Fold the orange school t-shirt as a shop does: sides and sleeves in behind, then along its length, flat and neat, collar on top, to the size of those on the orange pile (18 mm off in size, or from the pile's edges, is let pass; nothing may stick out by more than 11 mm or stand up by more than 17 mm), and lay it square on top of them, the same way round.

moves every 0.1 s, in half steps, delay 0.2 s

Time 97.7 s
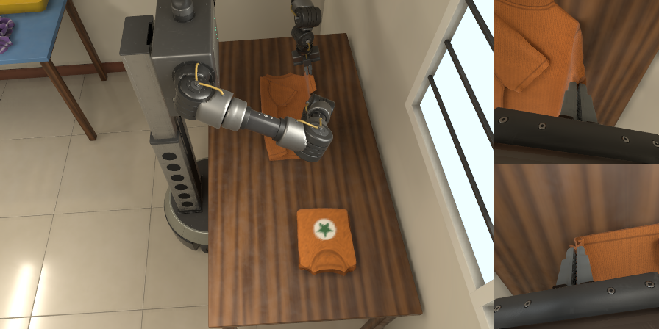C557 R555848488521598501402521495003e537753431 L552827576521598501598479505003e523738630

R484500498500500489500 L442514498501500488500e502510490
R485504500500500489500 L446520498502500490500e511506484
R485506500501500488500 L448522497500500491500e508514479
R487506499502500490500 L452526495500500491500
R488504499500500491500e499504503 L459530496500500491500
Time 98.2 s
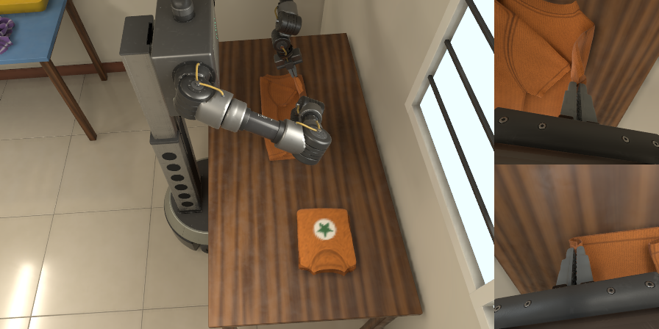C557 R550848487531595501405531495003e536755430 L536829575531595502595469505003e523738629

R489506500501500493500 L462534497501500493500
R489508500499500494500 L467534499501500493500
R491508500499502494500 L471534500
R493508499 L478534499500500496500
R495506498500500496500 L480534500500500496500
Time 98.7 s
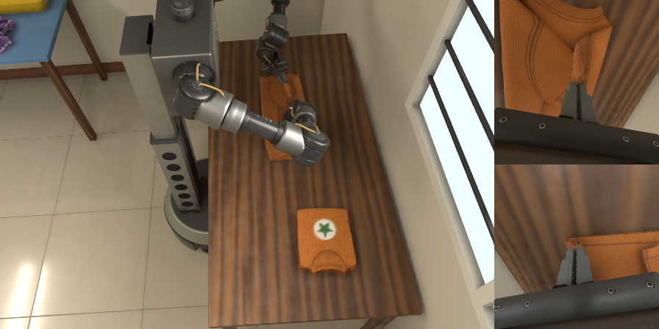C557 R547850487538592502408538495003e535758430 L525838574538592502592462505003e524748624

R496506500 L484534498
R496506500500500496500 L487530499501500497500
R496508500 L491528500e475536518
R497506499 L493526499e472530526
R500504500 L496522500499500498500e478518523
